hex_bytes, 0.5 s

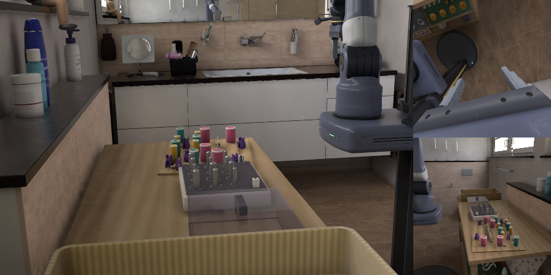R 511 154 1961, 0 100 0, -10 0 99, 87. Base. Camera 1256, -1 23 97, 100 3 0

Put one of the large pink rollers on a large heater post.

CDE47980A800800800814800800800
